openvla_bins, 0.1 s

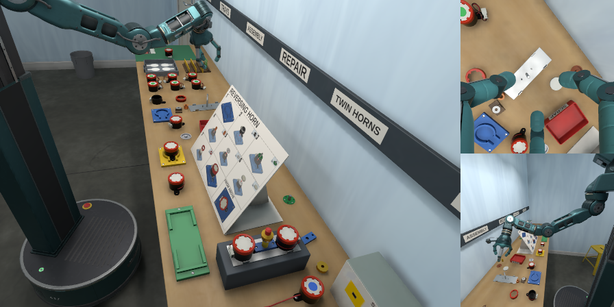R -100 -415 1278, 20 64 74, 59 53 -61, 60, tips 0 -38 153, 33 19 153, -33 19 153. Base. Camera 685, 8 -79 -60

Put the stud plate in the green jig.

128 132 132 128 128 128 103 128 128 128 128 128 128 128 128 128 128 128 128
